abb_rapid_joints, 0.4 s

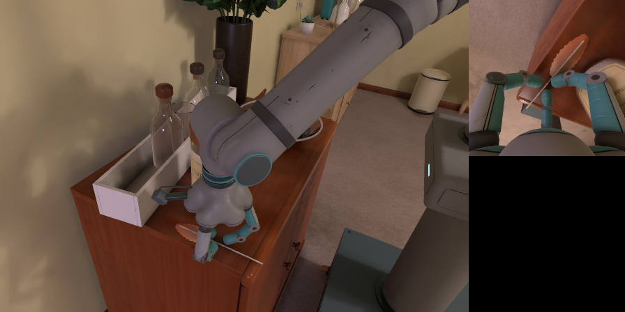R joints -49 37 32 63 -4 49 136, 494 422 11, 2 -5 -100, 10 -99 6, 22, tips 0 -20 161, 17 10 161, -19 11 163. Camera 291 798 522, 35 -75 -56, -88 -47 6
MoveAbsJ [-49.3,37.4,32.0,62.6,-4.1,49.5,136.4], vmax, fine, tool0;
g_MoveTo 22.1;
Set_thumb [0.0,-20.4,161.2];
Set_index [17.4,9.9,160.9];
Set_middle [-19.1,11.1,162.7];

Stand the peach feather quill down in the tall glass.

MoveAbsJ [-49.2,37.9,32.5,62.8,-2.9,48.7,133.6], vmax, fine, tool0;
g_MoveTo 21.3;
Set_index [17.4,9.7,161.3];
Set_middle [-17.5,9.9,161.0];
